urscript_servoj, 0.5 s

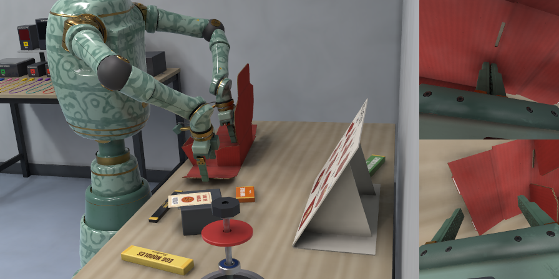R joints 79 53 -111 98 102 -52 57, 424 -237 52, 2 32 -95, 2 95 32, 100. L joints 83 26 -123 97 75 -63 106, 435 136 16, 18 0 -98, -1 100 0, 2. Torso joints 375. Base. Camera 831 -1851 686, -23 92 -31, 97 22 -7
servoj([1.3748, 0.9291, -1.9313, 1.7170, 1.7785, -0.9027, 0.9966]) # right
rq_move(24) # right
servoj([1.4427, 0.4551, -2.1436, 1.6927, 1.3083, -1.0970, 1.8477]) # left
rq_move(250) # left
set_torso([0.375])
set_base([0.000, 0.000, 0.0000])

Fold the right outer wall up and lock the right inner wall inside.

servoj([1.3775, 0.8985, -1.9303, 1.7169, 1.8081, -0.8687, 0.9892]) # right
servoj([1.4242, 0.4460, -2.1469, 1.6658, 1.3012, -1.0797, 1.8238]) # left
rq_move(255) # left
